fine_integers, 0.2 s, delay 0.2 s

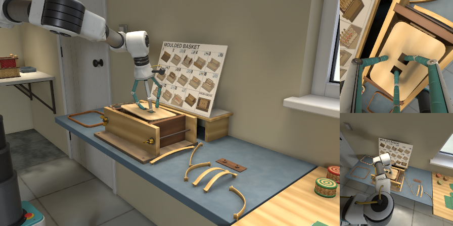R 495 -488 138, 23 3 -97, -97 12 -22, 53, tips 0 -34 199, 27 17 199, -28 17 199. Base. Camera -347 -1384 483, 70 65 -28, 68 -73 0
49480,-48825,13756,-19561,21998,-1892,5275,0,-3405,19932,2733,1680,19935,-2762,1656,19918,0,0,0

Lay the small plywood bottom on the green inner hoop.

49730,-49038,12879,-19548,21885,-2622,8913,0,-3441,19933,5622,2076,20020,-5562,2156,20018,9,-2,-3
